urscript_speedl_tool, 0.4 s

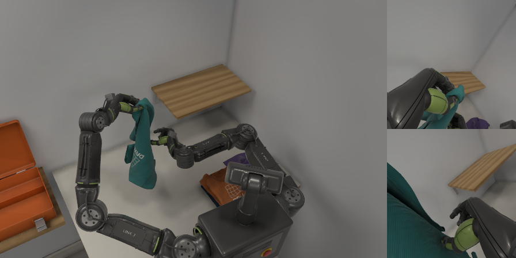R -119 1072 1051, -86 38 34, 37 0 93, 27, tips 15 17 124, 15 76 125, 6 43 75, -10 40 66, -21 39 59. L -159 867 1000, 81 47 34, 34 8 -94, 0, tips 17 -44 122, 21 -59 125, 4 -58 125, -12 -53 122, -27 -55 109. Base. Camera 1429, 3 70 72, 100 -5 0

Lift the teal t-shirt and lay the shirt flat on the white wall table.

speedl(in_tool([0.000, -0.001, 0.001, 0.00, 0.00, 0.00]), a=5) # right
rq_move(204) # right
set_thumb([0.000, 0.020, -0.002]) # right
set_index([0.000, -0.020, -0.002]) # right
set_middle([0.000, 0.000, 0.000]) # right
set_ring([0.000, -0.001, -0.002]) # right
set_little([0.000, 0.000, 0.000]) # right
speedl(in_tool([0.000, 0.000, 0.000, 0.00, 0.00, 0.00]), a=5) # left
rq_move(254) # left
set_thumb([0.000, 0.000, 0.000]) # left
set_index([0.000, 0.000, 0.000]) # left
set_middle([0.000, 0.000, 0.000]) # left
set_ring([0.000, 0.000, 0.000]) # left
set_little([0.000, 0.000, 0.000]) # left
set_base([0.000, 0.000, 0.000])
